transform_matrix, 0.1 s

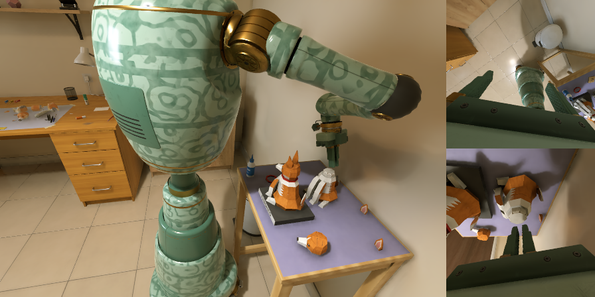R 315 -460 165, -20 -36 -91, 89 -45 -2, 9. L 454 241 365, 0 0 -100, 0 -100 0, 110. Base. Camera -434 -483 606, 70 48 -53, 58 -81 3
right matrix: 0.402 0.893 -0.204 0.315 0.818 -0.450 -0.358 -0.460 -0.412 -0.024 -0.911 0.165; gripper: 0.009
left matrix: 1.000 0.000 -0.001 0.454 0.000 -1.000 0.000 0.241 -0.001 0.000 -1.000 0.365; gripper: 0.110
base: 0.000 0.000 0.000

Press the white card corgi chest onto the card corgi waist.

right matrix: 0.403 0.893 -0.203 0.315 0.821 -0.450 -0.352 -0.462 -0.405 -0.024 -0.914 0.155
left matrix: 1.000 0.000 -0.001 0.454 0.000 -1.000 0.000 0.242 -0.001 0.000 -1.000 0.365
